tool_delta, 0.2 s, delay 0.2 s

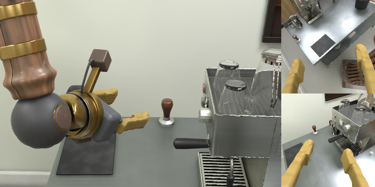R -29 360 569, 45 42 79, 75 30 -59, 56. L -420 240 965, 61 68 -41, -53 -4 -85, 100. Camera 706, 0 50 86, 100 0 0

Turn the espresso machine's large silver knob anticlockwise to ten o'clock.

R487498562474526513500 L500500500500500500500
